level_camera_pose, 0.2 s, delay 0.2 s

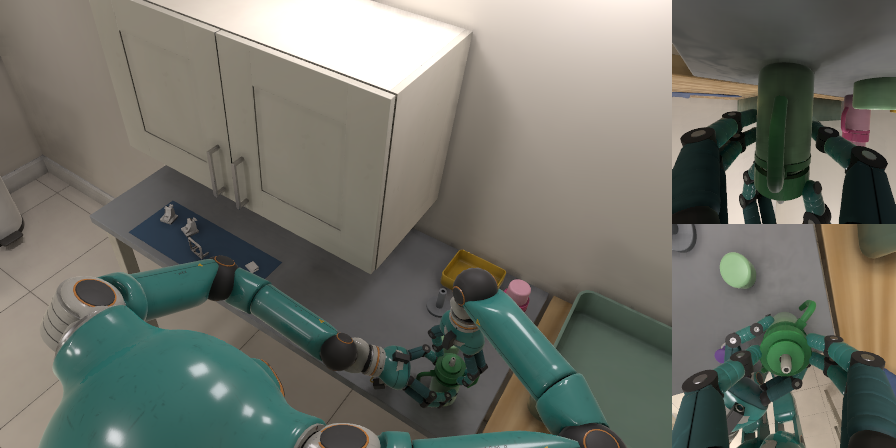R 257 944 580, 2 100 1, 64 0 -77, 48, tips 0 -32 145, 12 31 146, -12 34 146. L 253 1002 578, 94 33 -5, 6 -1 100, 50, tips 0 34 145, 12 -34 146, -12 -32 146. Base. Camera 1063, 2 70 72, 100 -3 0
R564736395502600501564500423048t500500500i500500500m500500500 L563750394594533495506499600050t500500500i500500500m500500500 B500500500

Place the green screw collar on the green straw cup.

R564736395502600501497501400033t500527491i500480495m500478495 L563751395594533495506499600035t500470490i500526493m500524493
